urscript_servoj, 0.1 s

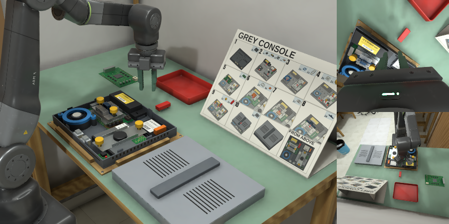R joints -6 29 79 0 73 -29, 557 -14 98, 0 0 -100, 57 -82 0, 29. Torso joints 300. Base. Camera -286 -892 734, 63 58 -52, 68 -73 0
servoj([-0.1043, 0.4989, 1.3708, -0.0009, 1.2702, -0.5048])
rq_move(188)
set_torso([0.300])
set_base([0.000, 0.000, 0.0000])

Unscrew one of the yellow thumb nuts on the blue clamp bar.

servoj([-0.1268, 0.4435, 1.4509, -0.0010, 1.2470, -0.0721])
